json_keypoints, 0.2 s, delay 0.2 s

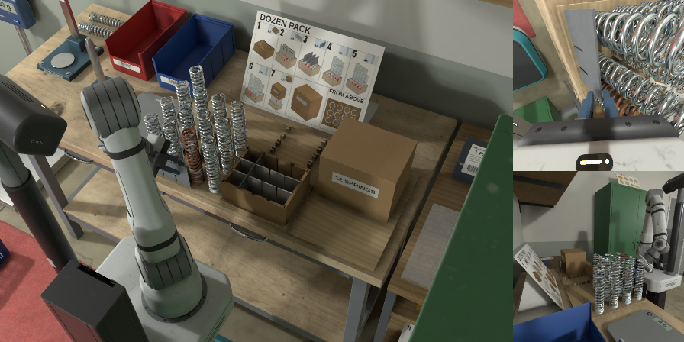R 359 167 99, 48 -38 -79, 85 -1 52, 17. Base. Camera -397 -576 1300, 54 34 -77, 49 -87 -5
{"arm": {"points": [301.3, 213.2, 194.1, 343.4, 167.6, 89.8, 374.7, 167.3, 109.0]}, "base": [0.0, 0.0, 0.000]}

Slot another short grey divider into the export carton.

{"arm": {"points": [296.8, 212.9, 187.6, 339.0, 167.5, 83.2, 370.3, 167.1, 102.5]}}
